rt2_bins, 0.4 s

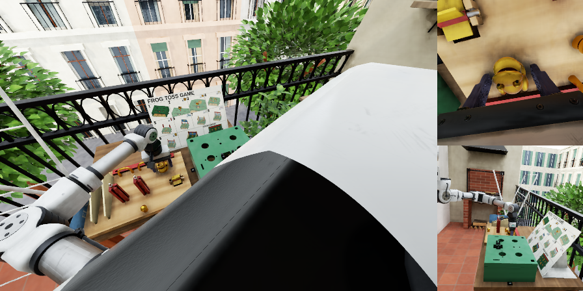R 720 -145 39, 1 -1 -100, 36 93 -1, 71. Base. Camera 227 -55 639, 49 -47 -73, -69 -72 0

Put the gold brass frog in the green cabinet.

0 128 128 128 128 128 128 184 128 128 128
